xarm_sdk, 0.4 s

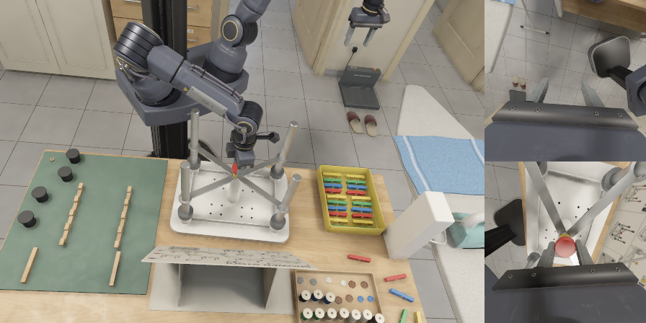R 517 -99 201, 0 1 -100, 93 -38 0, 40. L 365 506 382, 0 0 -100, -46 -89 0, 65. Base. Camera 981 -544 1061, -44 43 -79, 57 81 13
right.set_servo_cartesian([517.3, -98.9, 200.7, -179.8, -0.3, 67.7])
right.set_gripper_position(309)
left.set_servo_cartesian([365.4, 506.1, 382.1, -180.0, -0.1, -27.7])
left.set_gripper_position(504)
base.move(0.0, 0.0, 0.0)

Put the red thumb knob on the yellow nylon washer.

right.set_servo_cartesian([517.3, -98.6, 196.1, -179.8, -0.3, 67.7])
right.set_gripper_position(191)
left.set_servo_cartesian([365.1, 506.0, 382.2, -179.9, -0.1, -27.7])
